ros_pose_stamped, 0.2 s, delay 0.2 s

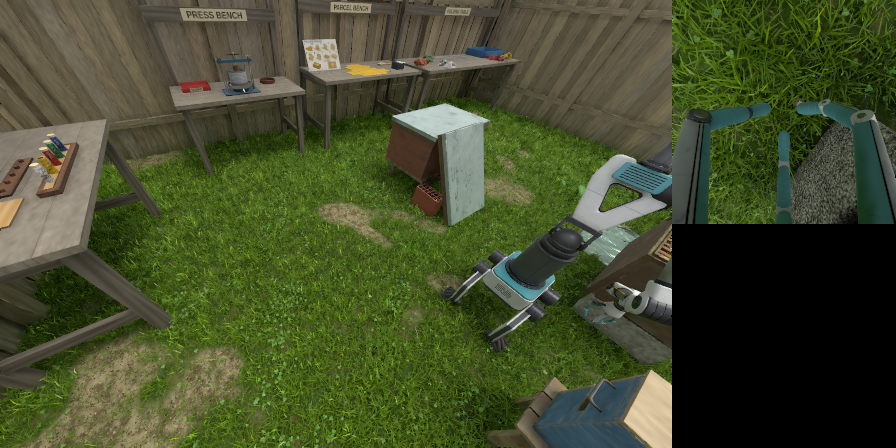R 297 -373 173, 11 0 -99, 99 -3 11, 38, tips 0 -26 200, 22 13 200, -22 13 200. Base. Camera -1294 9 1446, 39 57 -72, 85 -53 5
pose: {position: {x: 0.2967, y: -0.3729, z: 0.1731}, orientation: {x: 0.716, y: 0.696, z: 0.039, w: 0.037}}
gripper: {position: 0.0384}
thumb: {thumb_x: 0.0000, thumb_y: -0.0260, thumb_z: 0.1996}
index: {index_x: 0.0224, index_y: 0.0128, index_z: 0.1997}
middle: {middle_x: -0.0217, middle_y: 0.0125, middle_z: 0.1996}
base: {forward: 0.0000, left: 0.0000, turn_left: 0.000}

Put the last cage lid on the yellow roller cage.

pose: {position: {x: 0.2988, y: -0.3734, z: 0.1288}, orientation: {x: 0.716, y: 0.696, z: 0.040, w: 0.038}}
gripper: {position: 0.0388}
index: {index_x: 0.0226, index_y: 0.0130, index_z: 0.1998}
middle: {middle_x: -0.0221, middle_y: 0.0126, middle_z: 0.1997}
base: {forward: -0.0001, left: 0.0000, turn_left: 0.000}
